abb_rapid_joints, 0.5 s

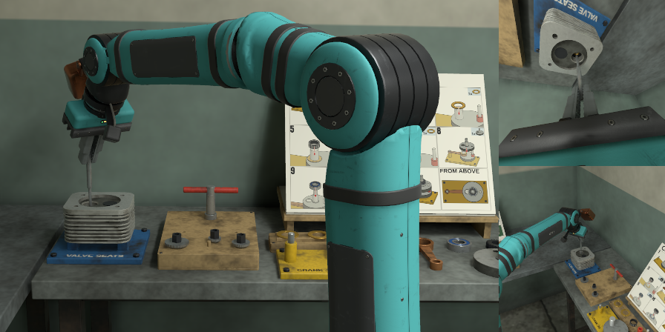R joints -14 0 97 -2 51 3, 757 164 1022, 52 10 -85, -20 98 -1, 8. Camera -537 466 1354, 87 -42 -26, -43 -90 2
MoveAbsJ [-13.8,-0.1,96.9,-2.0,51.0,3.1], vmax, fine, tool0;
g_MoveTo 7.7;

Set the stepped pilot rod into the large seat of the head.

MoveAbsJ [-13.8,0.0,98.4,-2.1,49.5,3.2], vmax, fine, tool0;
g_MoveTo 0.0;
